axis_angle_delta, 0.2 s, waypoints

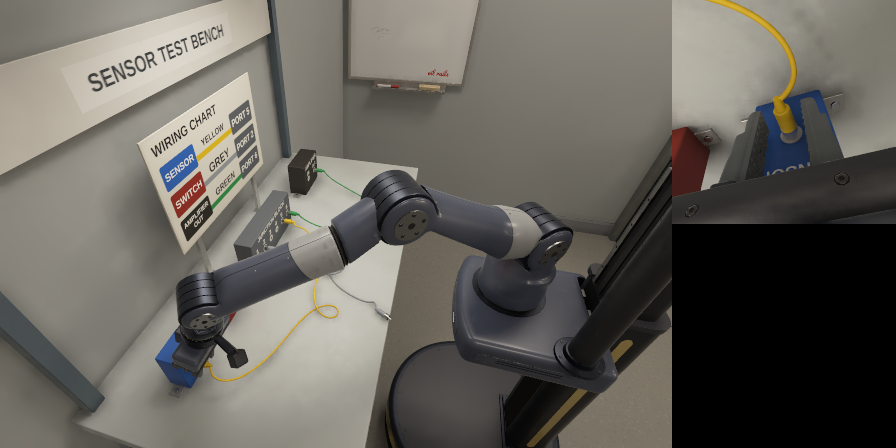R 658 374 937, 28 0 -96, -1 100 0, 30. Base. Camera 295 638 1583, 23 -73 -64, -96 -28 -2

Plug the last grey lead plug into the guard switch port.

position: -0.3 0.0 0.8; rotation: -0.19 -0.66 0.73 0.3
